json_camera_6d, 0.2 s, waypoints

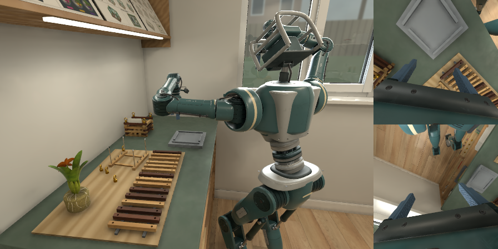R 450 -330 1176, 2 94 34, -89 17 -43, 110. L -69 -56 1205, 1 94 34, 38 31 -87, 92. Base. Camera 550, -2 -94 -34
{"right": {"position": [0.450, -0.330, 1.176], "rotation": [0.460, 0.292, -0.838, -0.888, 0.169, -0.428], "gripper": 0.110}, "left": {"position": [-0.069, -0.056, 1.205], "rotation": [0.926, -0.138, 0.352, 0.377, 0.309, -0.873], "gripper": 0.092}, "base": [0.000, 0.000, 0.000]}

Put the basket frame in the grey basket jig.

{"right": {"position": [0.450, -0.331, 1.176], "rotation": [0.460, 0.292, -0.838, -0.888, 0.170, -0.428], "gripper": 0.110}, "left": {"position": [-0.139, -0.035, 1.149], "rotation": [0.307, -0.323, 0.895, 0.952, 0.091, -0.293], "gripper": 0.034}, "base": [-0.001, 0.000, 0.000]}
